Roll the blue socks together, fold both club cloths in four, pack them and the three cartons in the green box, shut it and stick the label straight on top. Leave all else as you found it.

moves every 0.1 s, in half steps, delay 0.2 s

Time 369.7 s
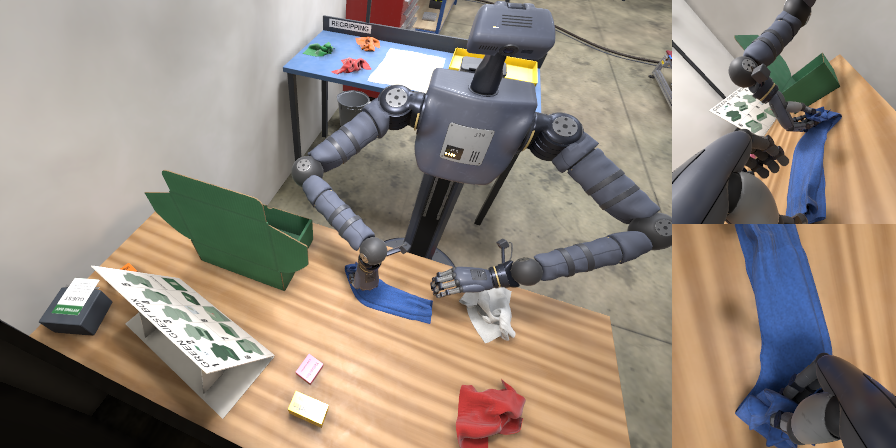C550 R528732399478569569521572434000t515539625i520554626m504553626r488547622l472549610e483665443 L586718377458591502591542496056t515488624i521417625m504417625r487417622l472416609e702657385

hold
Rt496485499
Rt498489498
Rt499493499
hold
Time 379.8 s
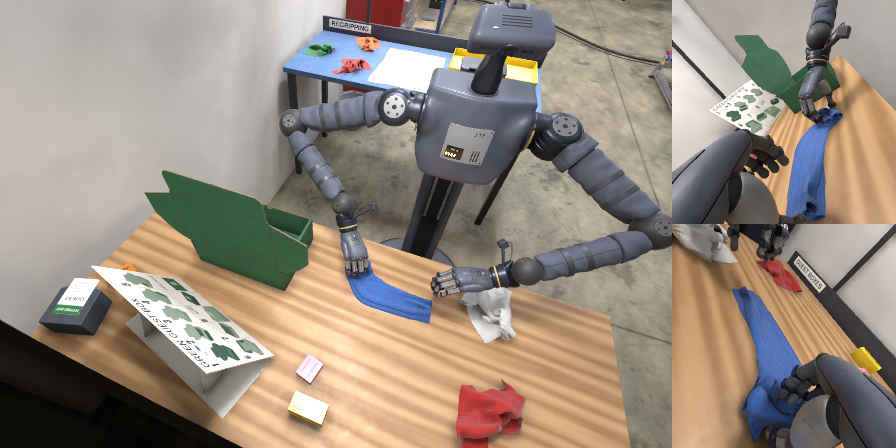C550 R525736406505599486534485407024t515527625i521567625m504565626r487564622l472566609e469657492 L587718377458591502591542496056t515488624i521417625m504417625r487417622l472416609e702657385

Rt499505500i500494500m500499500r500495500l500495500
R498510501504502501500t499506500i500494500r500494500l500495500
Rt499507499i500493499m500501499r500494500l501495500
R499510503504500501500t500508499i500492499r500494500l501495500
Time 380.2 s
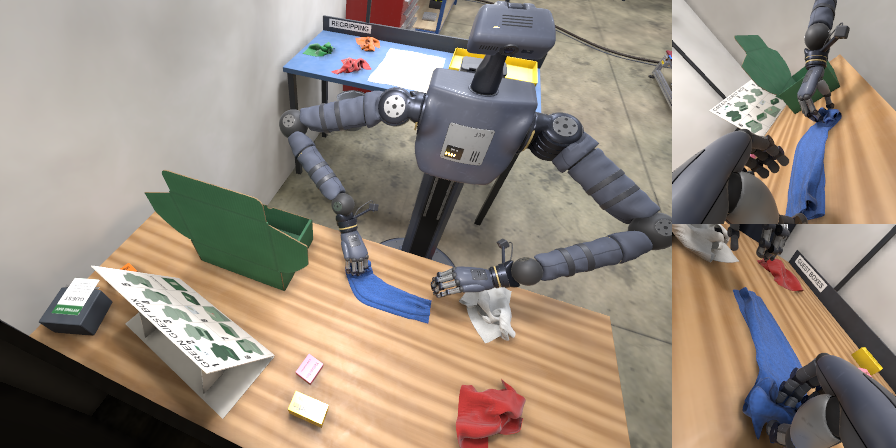C550 R525736406505599486534486407017t515530625i521563626m504562626r487559622l472559609e469658491 L587718377458591502590542496056t515488624i521417625m504417625r487417622l472416609e702657385

R499510503t500508499i500497499r500493499l500495500
Rr500493499l500495500
Rt500503499i500495499r500497499l500497500
Rt500511496i499490497m500498500r501502499l500503500
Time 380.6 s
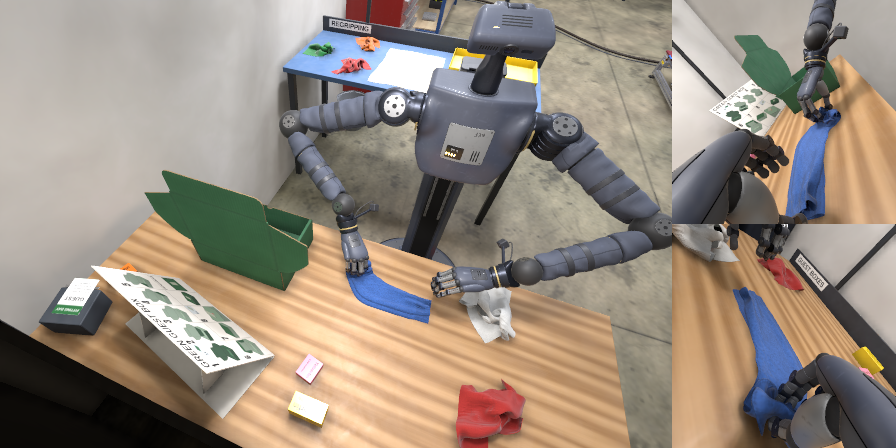C550 R526736405505599487534486407011t515535625i521561626m504562625r487553622l472553609e469658491 L587718377458591502590542496056t515488624i521417625m504417625r487417622l472416609e702657385

Rt499503499i500497499m500498501r501495499l500500499
Rt499501500m500496501l500497500
Rm500496500r500494500
Rm500495500
